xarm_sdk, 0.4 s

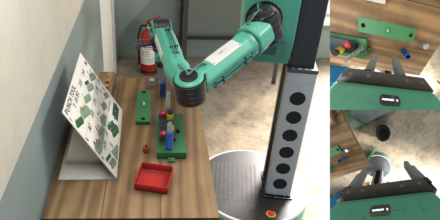R 478 -242 336, 0 0 -100, 0 -100 0, 110. L 452 225 144, 0 1 -100, 17 -99 -1, 43. Base. Camera 233 1751 962, 11 -84 -53, -99 -14 2
right.set_servo_cartesian([477.7, -241.9, 335.9, -180.0, 0.1, 0.0])
right.set_gripper_position(850)
left.set_servo_cartesian([451.7, 224.8, 144.4, -179.3, 0.1, 9.5])
left.set_gripper_position(333)
base.move(0.0, 0.0, 0.0)

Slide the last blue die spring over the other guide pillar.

right.set_servo_cartesian([477.7, -242.6, 335.8, -180.0, 0.1, 0.0])
left.set_servo_cartesian([454.2, 138.0, 111.9, -179.9, 0.0, 9.5])
base.move(0.0, 0.1, 0.0)
